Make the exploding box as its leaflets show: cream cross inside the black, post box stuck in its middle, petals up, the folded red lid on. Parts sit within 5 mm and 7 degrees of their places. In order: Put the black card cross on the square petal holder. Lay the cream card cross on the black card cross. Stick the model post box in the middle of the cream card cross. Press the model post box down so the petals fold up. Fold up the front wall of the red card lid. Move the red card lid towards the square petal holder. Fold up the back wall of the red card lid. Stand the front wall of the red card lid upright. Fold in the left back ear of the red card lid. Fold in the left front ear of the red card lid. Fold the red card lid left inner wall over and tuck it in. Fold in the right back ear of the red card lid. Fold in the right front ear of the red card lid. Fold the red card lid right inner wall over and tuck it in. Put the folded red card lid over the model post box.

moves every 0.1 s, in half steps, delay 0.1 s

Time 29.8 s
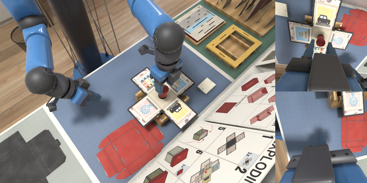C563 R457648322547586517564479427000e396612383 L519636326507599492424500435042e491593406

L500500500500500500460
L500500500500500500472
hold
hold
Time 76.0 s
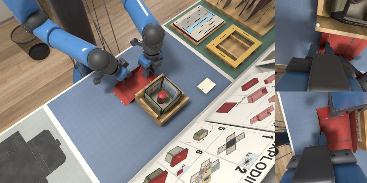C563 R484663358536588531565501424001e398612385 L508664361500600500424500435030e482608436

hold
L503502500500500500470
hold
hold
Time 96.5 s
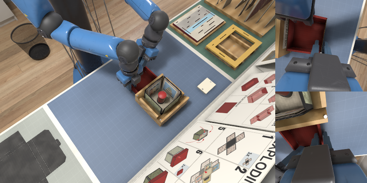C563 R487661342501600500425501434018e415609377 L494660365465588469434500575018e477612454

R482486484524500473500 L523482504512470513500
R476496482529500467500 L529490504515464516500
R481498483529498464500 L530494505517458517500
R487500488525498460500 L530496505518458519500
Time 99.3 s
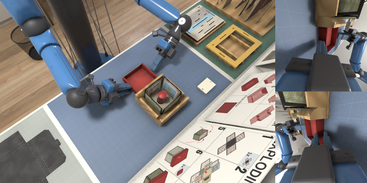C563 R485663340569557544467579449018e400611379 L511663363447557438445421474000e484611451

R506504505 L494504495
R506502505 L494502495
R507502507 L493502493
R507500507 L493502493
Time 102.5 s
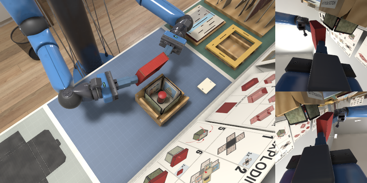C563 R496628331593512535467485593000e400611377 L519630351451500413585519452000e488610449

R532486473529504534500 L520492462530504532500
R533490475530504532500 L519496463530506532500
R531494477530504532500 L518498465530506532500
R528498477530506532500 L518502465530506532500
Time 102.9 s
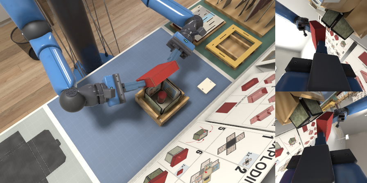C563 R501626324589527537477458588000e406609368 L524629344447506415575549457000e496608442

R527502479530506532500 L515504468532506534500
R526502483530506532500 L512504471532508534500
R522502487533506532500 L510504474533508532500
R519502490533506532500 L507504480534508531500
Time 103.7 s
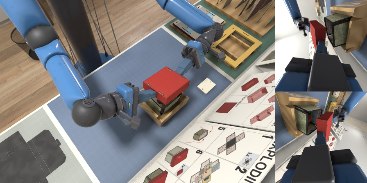C563 R508627316576546547513420558000e418602354 L531631336434516427538591486000e511598428

R505500507501500501500
hold
L493498496
hold
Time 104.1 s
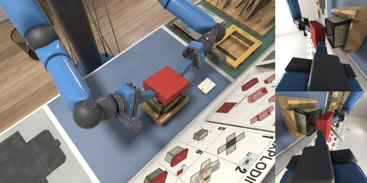C563 R508626316575547547515419557000e418602354 L531631336433517427537592487000e512598428

R505504507 L493500496
R505510512 L493508502
R505518518501502501500 L492514506501502501500
R503520521 L492518509
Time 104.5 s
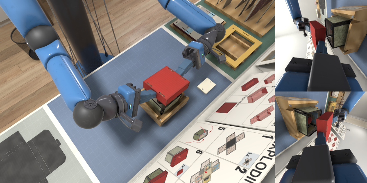C563 R508628317575547547515419557000e417603355 L531633337433517427537592487000e512598428

R504520520 L493518507
R505520515 L495518503499502501500
R505520510 L494516498
R505520507 L493516496
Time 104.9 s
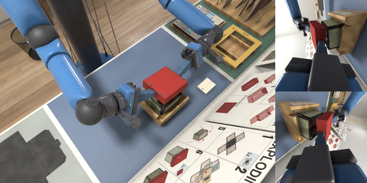C563 R508632319575547546516419556000e416603357 L531637339432516428536592487000e513597428

R506518505 L493516496
R507510504 L495508493
R510504501500500500500 L498502490
R511500499 L499498489
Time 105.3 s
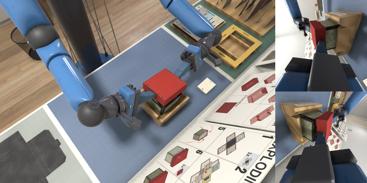C563 R508635319575547546516419556000e417603356 L531639339432516428536592487000e515595426

R511502499501500501500 L499498489503502500500
R510504501507500507500 L497502489509502505500
R507508501512500511500 L495506490512502511500
R507508501515500513500 L495508490515502513500
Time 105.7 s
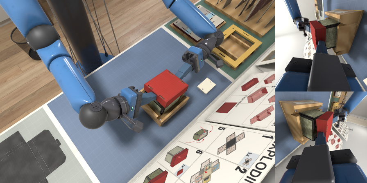C563 R509635318574548548519417553000e419601354 L532640337432517429533594491000e518592423

R507510501516502512500 L494508492515502513500
R506506502 L491504492509502508500
R499502504503500503500 L487500494
R496498504 L484498494
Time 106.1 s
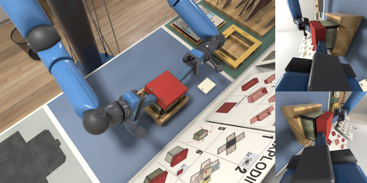C563 R509637317571548551525415546000e420600351 L532641336430518431526596498000e521589421

R496502504501500499500 L484498494
R499508504507500493500 L487498494505500494500
R500516503511500488500 L490498494511500488500
R501520501513500485500 L490498494513500485500
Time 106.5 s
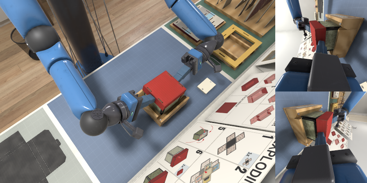C563 R507638316573545552523413543000e419600350 L530641336430522432529596501000e516593424

R503520503513500485500 L490498494512500484500
R505516507508498491500 L493502496
R509514511 L496508499501502499500
R510516509 L497516500
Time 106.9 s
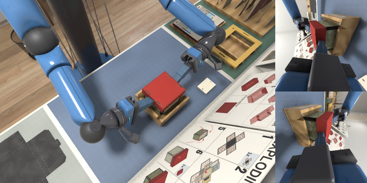C563 R507642316576535555515408537000e421598347 L530642336433533434538592508000e514595425

R507520507 L496520496500500500500
R506522505 L494522495
R505520507 L493520496
R505510507 L493512496
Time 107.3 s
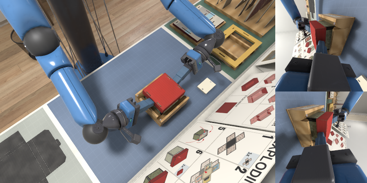C563 R507646316576535555515408537000e422597346 L531646337433533434537592508000e516593423

R505504507
R505504507500500500500
hold
R503504505500500500540 L494504498501502499540
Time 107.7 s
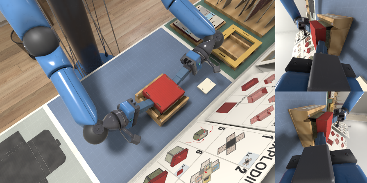C563 R507646316576534555515408537000e422597346 L531646337433532433537592507000e516593423

R497504500500500500540 L500504503501502499540
R491502492500498500540 L509504508500500500540
R479494481500498500540 L521496519500500500540
R469484472500500500531 L533484526500500500540
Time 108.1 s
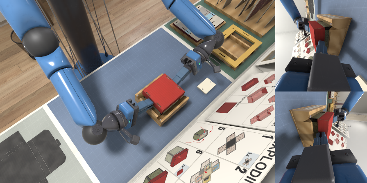C563 R506647315576534556514408537020e421596344 L532647338432533434537592507007e517593424

R464474471 L534472531500500500529
R464462471 L533462532
R464456471 L532456531
R469458475 L530458527
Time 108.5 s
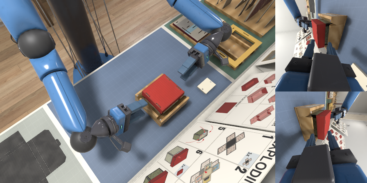C563 R498640309576534555515408537044e417597343 L540640345433533434538592507044e518594428

R482474484 L519474517
R494492495
hold
hold
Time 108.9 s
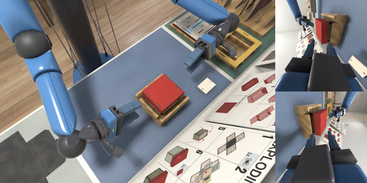C563 R495636306576534555515408537044e416597343 L543636348432533434538592507044e519594429

hold
hold
R500498500
hold
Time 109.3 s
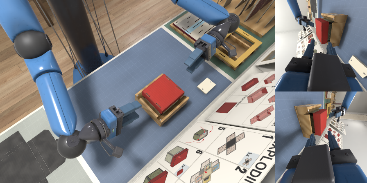C563 R495636306576534556514408537044e416597343 L543636347432533434538592507044e519594429

R500498500
hold
hold
hold
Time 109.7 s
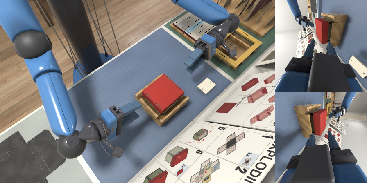C563 R495635306576534556514408537044e416597343 L543636347432533434538592507044e519594429

done
